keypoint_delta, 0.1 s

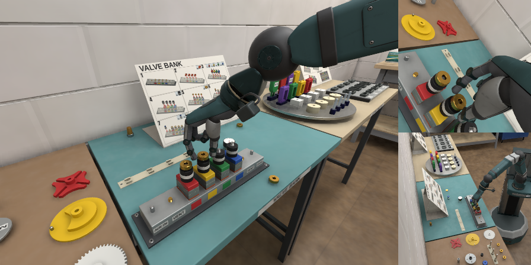R 6 239 345, 0 100 0, -87 0 50, 7, tips 0 32 125, 30 63 126, 6 45 70. Base. Camera 360, -1 47 88, 100 2 0

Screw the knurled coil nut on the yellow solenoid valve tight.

R500500500494500503506500497t506510499i495490498m500500499 B500500500
